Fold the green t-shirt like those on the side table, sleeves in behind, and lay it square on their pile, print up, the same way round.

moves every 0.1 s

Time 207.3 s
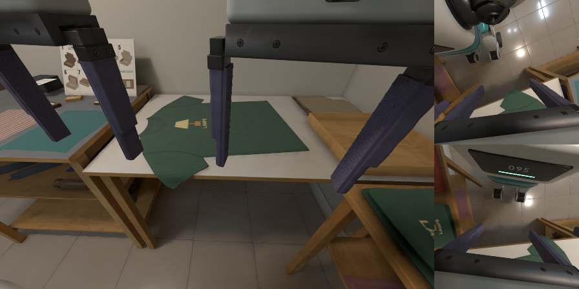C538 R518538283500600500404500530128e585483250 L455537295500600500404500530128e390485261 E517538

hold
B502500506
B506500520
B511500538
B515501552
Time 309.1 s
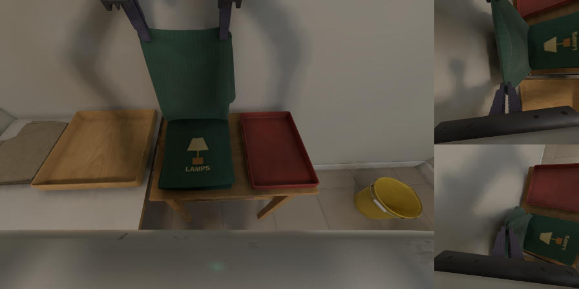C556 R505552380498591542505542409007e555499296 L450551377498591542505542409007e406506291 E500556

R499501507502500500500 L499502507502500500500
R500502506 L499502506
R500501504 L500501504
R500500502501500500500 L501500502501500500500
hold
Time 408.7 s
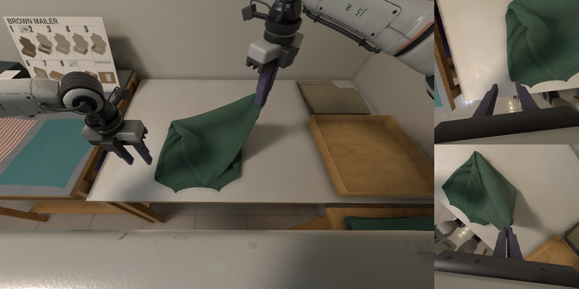C556 R534583344500600499578501562004e590530298 L438616310500600500600500500049e377528272 E500556

R510493514501493500500
R510494514500494499500
R509495513500495499500
R508496511500495500500
R507497509501496500500
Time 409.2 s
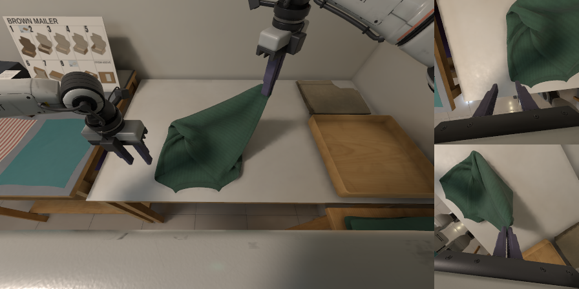C556 R539580351501600499571500570004e589528298 L438616310500600500600500500049e377528272 E500556

R504498505501498500500
R501499502500499500500
hold
hold
hold
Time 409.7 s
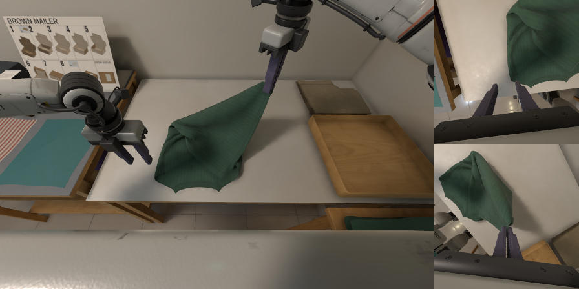C556 R540579353500600499569500572004e588528298 L438616310500600500600500500049e377528272 E500556

hold
hold
hold
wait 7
R501498501500499500500 L504500499500503500500
R501496502500498500500 L508499498500505500500
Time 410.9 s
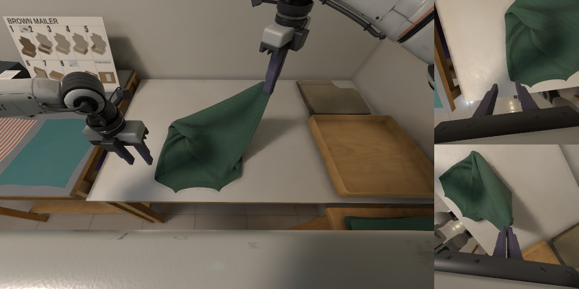C556 R540579353501600499569500572004e588528298 L439616310500600500600500497049e377528272 E500556

R501495502500497500500 L511498497500507500500
R501494502500497500500 L512499497500508500500
R501493503500497500500 L514499496500509500500
R501492503500496500500 L515499496500509499500
R501492503500496500500 L516499496500510499500
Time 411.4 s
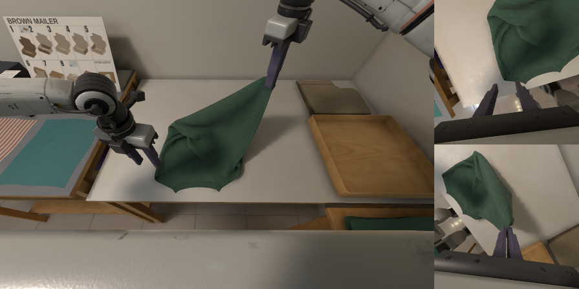C556 R540576354500600499565500576004e587526299 L445615308500600500599500483049e380528276 E500556

R501492503500496500500 L518499495500511500500
R501492504500496500500 L519499495500512500500
R502491504501495501500 L520499495500513500500
R501491503501495501500 L521499495500513500500e514496514
R502491504500495500500 L522499494500514499500e514496513
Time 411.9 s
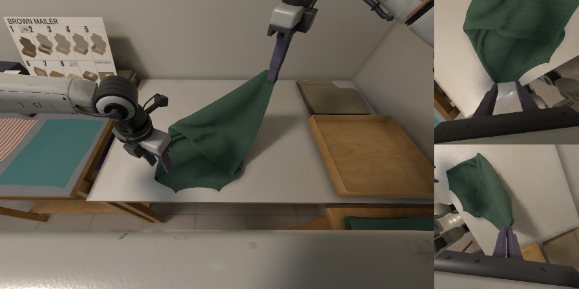C556 R541571356500600500559500581004e586524299 L456615305500600500592500460049e387527284 E500556

R502492504500495500500e496488500 L523500494500515499500
R501492504501495500500e499488498 L524501495500515500500
R501491505503494500500 L526500495500516500500
R502491505503494499500 L527500496500517500500
R502491505504494499500 L527502497500518499500
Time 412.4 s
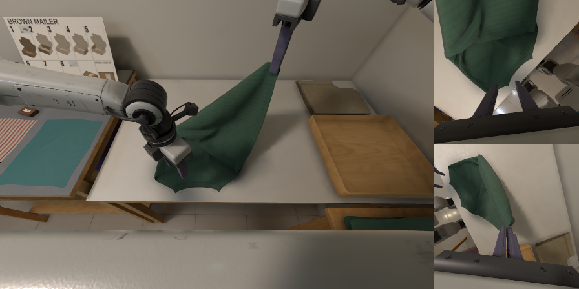C556 R542566359500600503550498587004e585519298 L470615303500600500576500435049e398527292 E500556

R501492505504494500500 L528502499500518499500
R501492505503495500500 L528502499500518500500
R502492506503495500500 L528503499500518500500
R501493505504494500500 L527504500500518499500e527500511
R501494504504494499500 L525503500501518499500
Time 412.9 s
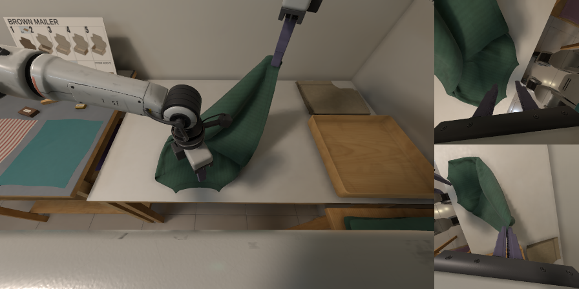C556 R543563362500599510539491591004e586518298 L486617302500600500545500411049e413529299 E500556

R501495504503495499500 L523503500501515500500
R501497503502496500500 L521504500500513500500
R500497503502497500500 L519504500500511499500
R500497503502497500500 L518505500500510499500
R500496502501497500500 L517505500500509500500
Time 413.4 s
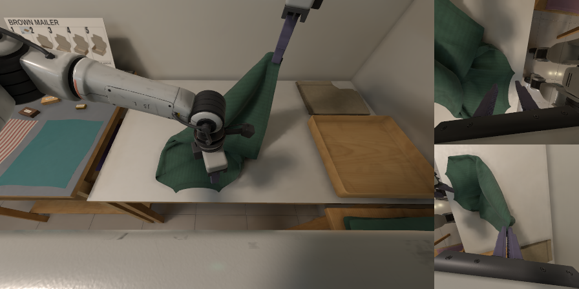C556 R543561363500599514533487593004e587517297 L497620302500600500524500403049e424531303 E500556

R501497502501498500500 L516505500500508500500
R501498502501498499500 L515506501500508500500
R501498502502498499500 L514506501501508500500
R500498502502498500500 L512506500501507499500
R501499501501498500500 L511505500500506499500
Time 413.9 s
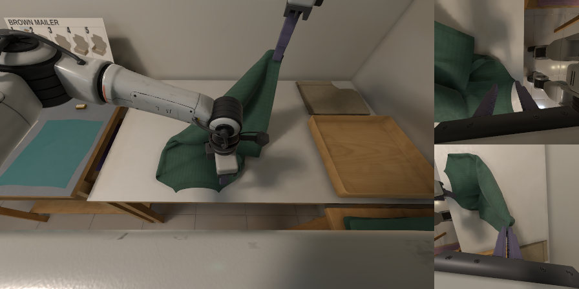C556 R543560365500599516530484594004e587516297 L505623302500600500509500400049e432533304 E500556

R501499501501498500500 L509505501500506500500
R501499501501498500500 L508505501500506500500
L507504500500505500500
R500500500501499500500 L506503500500504500500
L503502501
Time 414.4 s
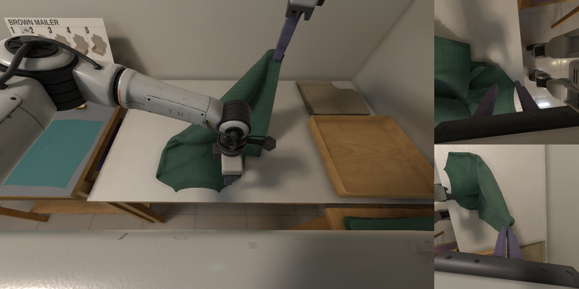C556 R544560365500598518527483595004e588516297 L509625302500600500500500400049e437535304 E500556

R500500500
L500500500
hold
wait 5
L500504500
L500509500
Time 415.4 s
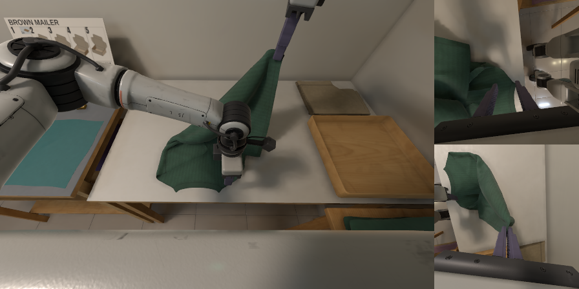C556 R544560365500598518527483595004e588516297 L509627302500600500500500400049e437536304 E500556

L501513500
L501514500
L501515500
L501514500
L500511500
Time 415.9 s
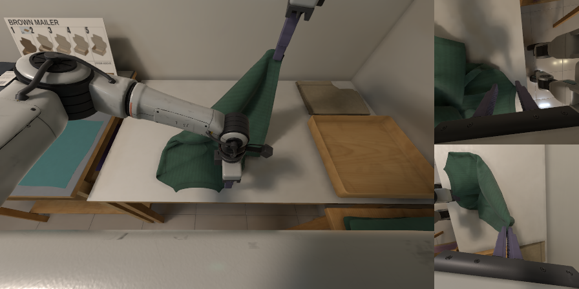C556 R543560365500598518527483595004e588516297 L509634302500600500500500400049e439540304 E500556

L500511500
L501511500
L501509500
L501507500
L501507500
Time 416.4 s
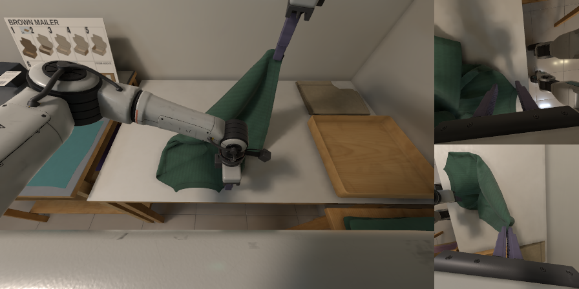C556 R543560365500598518527483595004e588516297 L510639303500600500500500400049e440543304 E500556

L500506500
L500505500
L500505500
hold
L500502500
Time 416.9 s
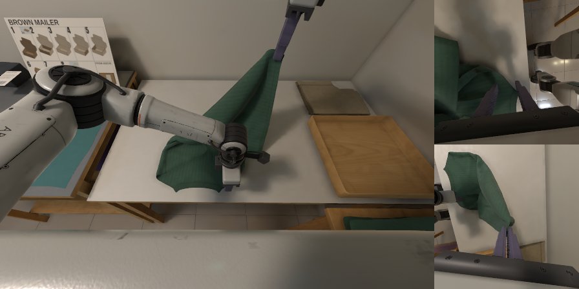C556 R544560365500598518527483595004e588516297 L510642302500600500500500400049e440545303 E500556

hold
L500502500
L501503500
L500503500
L500502500
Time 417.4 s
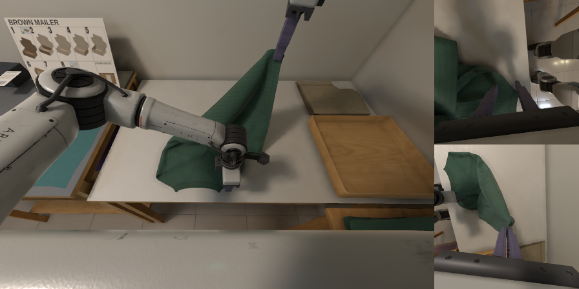C556 R544560365500598518527483595004e588516297 L510643303500600500500500400049e441546303 E500556

L500502500
hold
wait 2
L500501500
L500504500
L500505500
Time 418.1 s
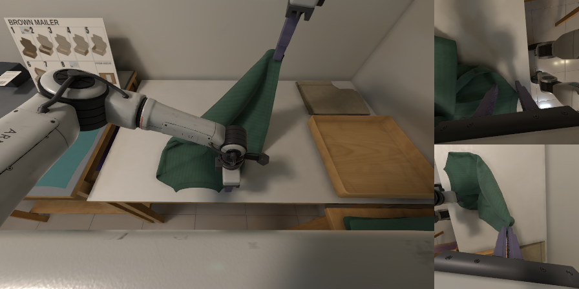C556 R544560365500598518527483595004e588516297 L510644303500600500500500400049e441547303 E500556

L500505500
L499505499
L499505499
hold
L499503499
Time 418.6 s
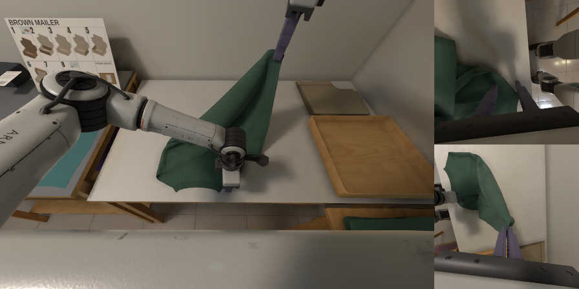C556 R543560365500598518527483595004e588516297 L510645303500600501500501400049e441547303 E500556

R500500501
hold
L499502499
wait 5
L500503500499500500496
hold
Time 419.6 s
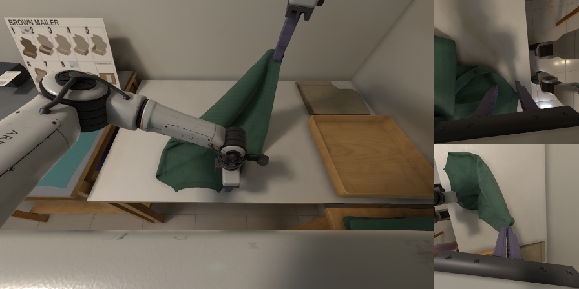C556 R543560365500598518527483595004e588516297 L510645303500600501500501400049e441547303 E500556

L499503500499500500492
L499503501
hold
hold
L499503500499500500493
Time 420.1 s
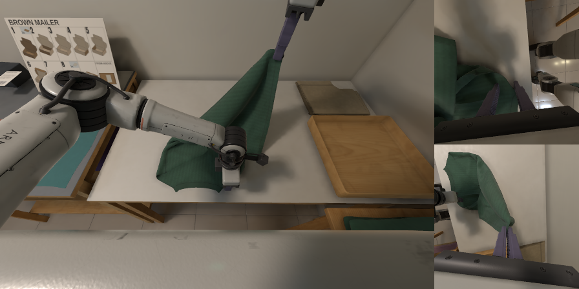C556 R543560365500598518527483595004e588516297 L510645303501600501500501400034e441547303 E500556

L499502500
hold
L499503499
L499503500500500501497
hold
hold
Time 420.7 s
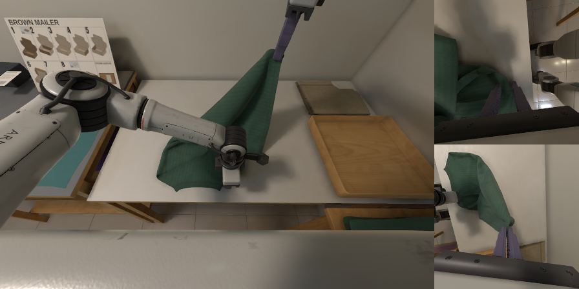C556 R543560365500598518527483595004e588516297 L510645304500600501500501400031e441547303 E500556

hold
L499503500499500500494
hold
hold
hold
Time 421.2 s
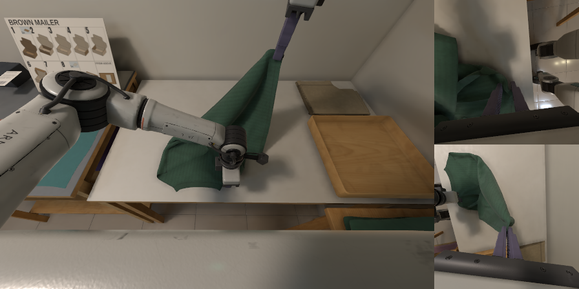C556 R543560365500598518527483595004e588516297 L510645304500600501500501400025e441547303 E500556

L499503500499500500496
hold
hold
hold
L499503500500500500495
L499504500
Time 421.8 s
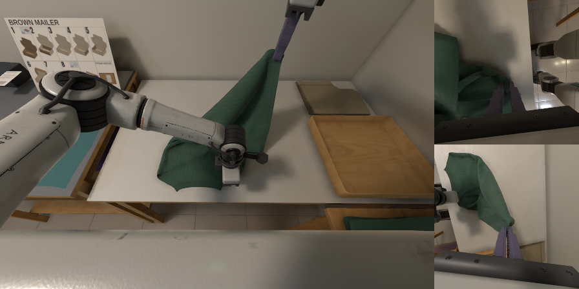C556 R543560365500598518527483595004e588516297 L510645304501600501500501400016e441547303 E500556

hold
hold
L499503499499500501496
L499503500
hold
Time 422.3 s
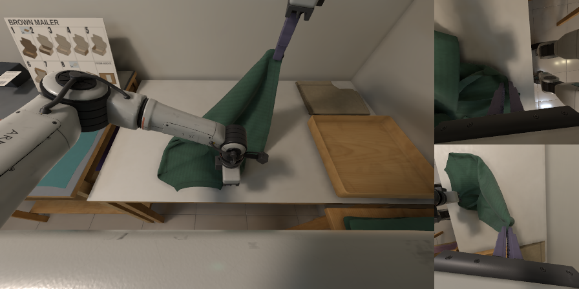C556 R543560365500598518527483595004e588516297 L510645305500600501500501400013e441547303 E500556

hold
L499504499499500500496
L499504500
L499503499
hold
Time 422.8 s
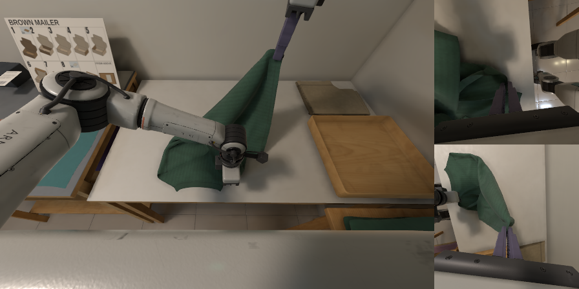C556 R543560365500598518527483595004e588516297 L510645305500600500500500400008e441547303 E500556

L499503500500500500497
hold
L499503500499500500504
hold
L499503500500500500495
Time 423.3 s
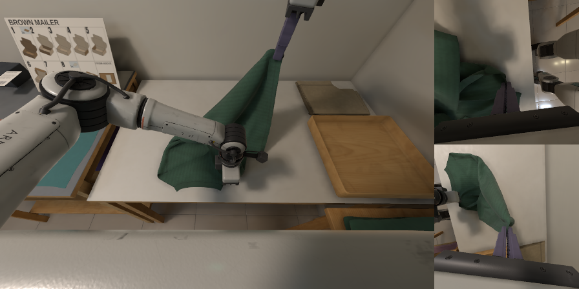C556 R543560365500598518527483595004e588516297 L510645305501600500500500400004e441547303 E500556

hold
L499503501
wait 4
L499502501
hold
hold
L499503500
hold
hold
hold
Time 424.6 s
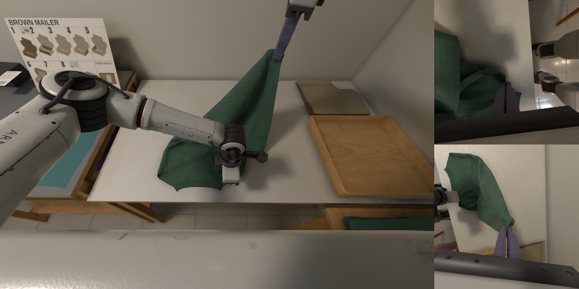C556 R543560365500598518527483595004e588516297 L510645305501600501500501400002e441547303 E500556

L499498501
R500499500500499499500 L499494501
R501498500 L499491501499499501500
R501498500 L499488501
R501498500 L499487501500499500500
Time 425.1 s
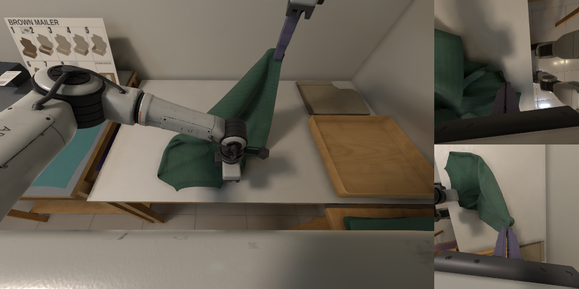C556 R544559365500598518526483595004e588516297 L510640305500600500501500400002e440545304 E500556

R501497500501499500500 L498486501
R501497500 L498485501500499500500
R501497500 L498483502
R502497501500499500500 L497482502499499501500
R502496500 L496482503499498501500
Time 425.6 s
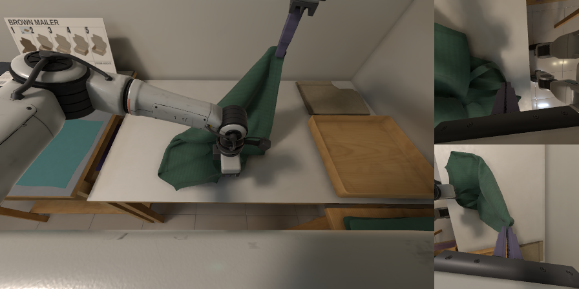C556 R544558365500598519525482595004e588515296 L508632306500600500502500400002e438540304 E500556

R502496500501499499500 L496480503
R502496500501499499500 L495479503500498500500
R502495500501499499500 L495478504501497500500
R502495500501498500500 L494476504501495500500
R503495500501498500500 L493475505501493500500
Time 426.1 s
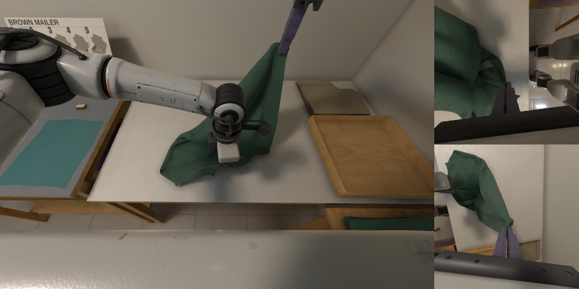C556 R546555365501598520523480595004e589514296 L505619308500600501509501400002e433533304 E500556

R504494500502498500500 L492474506501492500500
R504493501502498499500 L489473506502491500500
R504493501502498499500 L488471507502491500500
R505492500502498500500 L486470508502491500500
R506491500502499500500 L485469509502490499500
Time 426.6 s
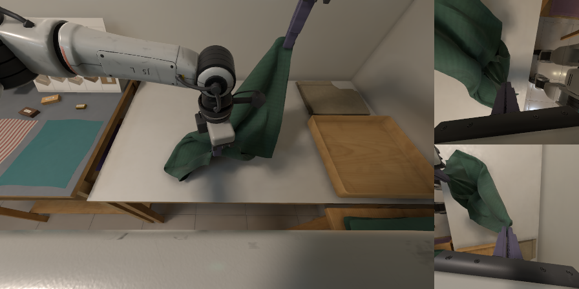C556 R548551365500597524520476595004e591513294 L499603312500600505526505404002e426524303 E500556

R506491500502498500500 L483469509503490500500
R505491500502498499500 L482469510503490500500
R506491500503498499500 L482469511502490500500
R507491500503498499500 L481468511502490500500
R507490499502498500500 L481469511503490500500
